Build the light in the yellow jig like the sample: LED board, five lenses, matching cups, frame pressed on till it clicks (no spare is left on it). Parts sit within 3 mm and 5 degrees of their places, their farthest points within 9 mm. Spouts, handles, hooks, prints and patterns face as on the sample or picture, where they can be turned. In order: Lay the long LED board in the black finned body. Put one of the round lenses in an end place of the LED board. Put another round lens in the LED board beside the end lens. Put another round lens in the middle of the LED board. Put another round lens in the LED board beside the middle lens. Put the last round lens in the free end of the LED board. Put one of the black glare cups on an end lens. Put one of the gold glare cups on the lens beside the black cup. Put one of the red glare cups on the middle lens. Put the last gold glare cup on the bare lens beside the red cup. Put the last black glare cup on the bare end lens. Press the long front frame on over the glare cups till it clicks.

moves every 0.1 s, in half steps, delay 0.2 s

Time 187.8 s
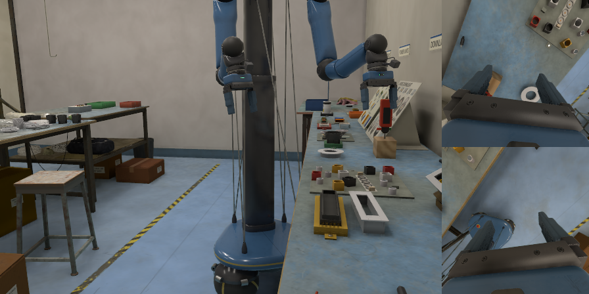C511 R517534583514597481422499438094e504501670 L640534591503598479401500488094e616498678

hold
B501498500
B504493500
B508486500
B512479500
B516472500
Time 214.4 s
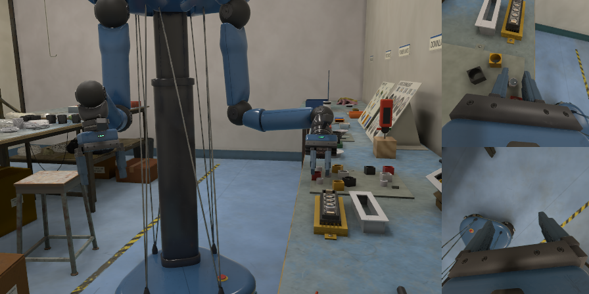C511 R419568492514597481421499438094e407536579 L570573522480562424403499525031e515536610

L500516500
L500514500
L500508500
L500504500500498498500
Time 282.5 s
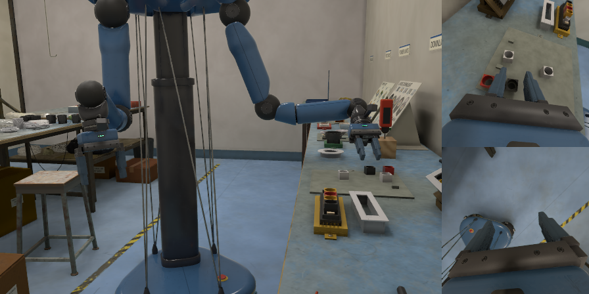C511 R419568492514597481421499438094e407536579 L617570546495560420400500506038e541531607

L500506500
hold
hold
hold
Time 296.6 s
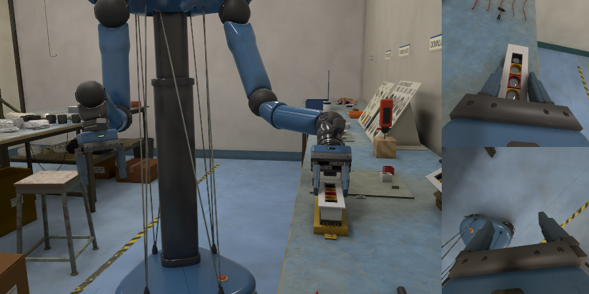C511 R420568492514597481421499438094e407536579 L560568457479556420403500525054e533524573

hold
L500494500
hold
hold
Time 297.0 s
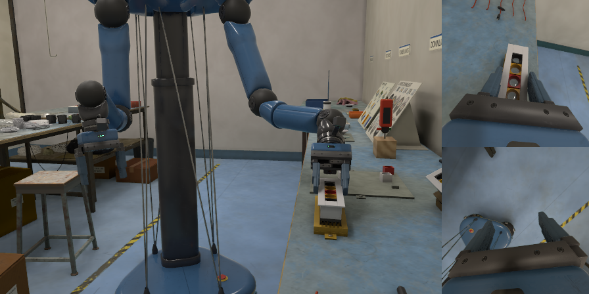C511 R419568492514597481421499438094e407536579 L559567457479557420403500525054e533524573

hold
L500502502
L498506502
L498504502
L500502502
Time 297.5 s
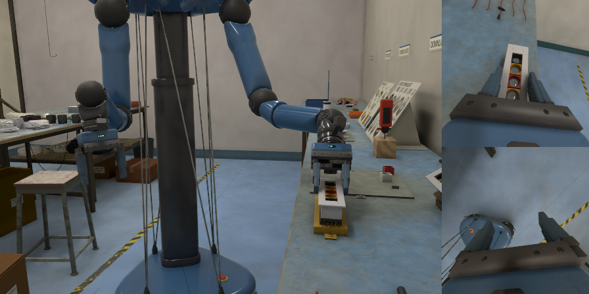C511 R420568492514597481421499438094e407536579 L560567457479557420403500525054e533524573

L500502500
hold
hold
hold
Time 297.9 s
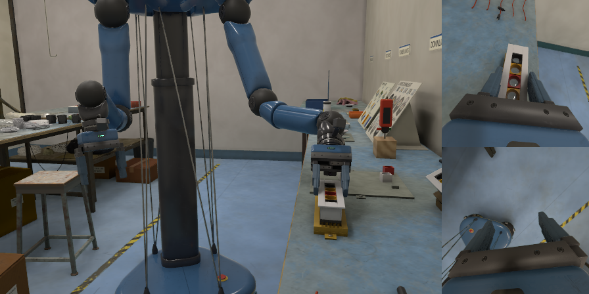C511 R419568492514597481421499438094e407536579 L559568457479556420403500525054e533524573

hold
L500502500
hold
hold
L500504500502500500514
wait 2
L500502498
L500500498
hold
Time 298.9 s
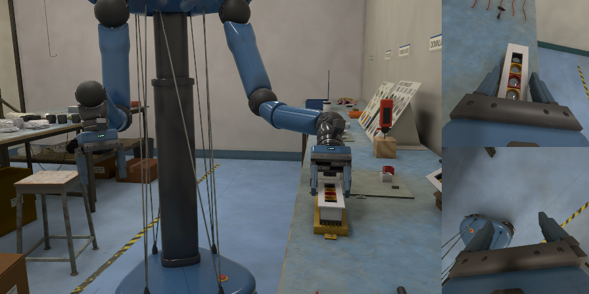C511 R419568492514597481421499438094e407536579 L559568457479556420403500525068e533524573

L500490502
L500476500
L500460504
L501444512
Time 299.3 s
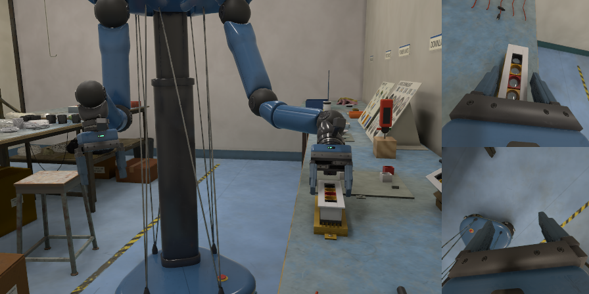C511 R419568492514597481421499438094e407536579 L560566457479557420403500525068e533524573

L507434529
L514434555
L517444569
L517454571
